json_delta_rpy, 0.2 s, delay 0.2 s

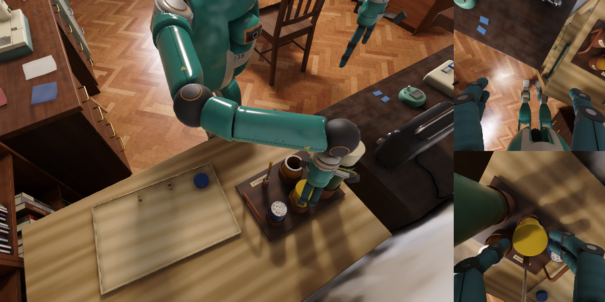R 594 -330 139, 2 0 -100, 28 -96 0, 64, tips 0 -41 145, 12 40 146, -12 40 146. L 490 81 291, 0 -1 -100, 0 -100 1, 126, tips 0 75 145, 12 -74 147, -12 -74 147. Base. Camera 588 -661 742, -35 41 -84, 79 61 -3

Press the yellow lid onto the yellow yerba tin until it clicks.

{"right": {"position": {"x": 0.1, "y": 0.1, "z": 0.5}, "grip": 0.38, "thumb": {"thumb_x": 0.0, "thumb_y": 5.2, "thumb_z": 0.1}, "index": {"index_x": 0.0, "index_y": -4.4, "index_z": 0.1}, "middle": {"middle_x": 0.0, "middle_y": -4.5, "middle_z": 0.1}}}
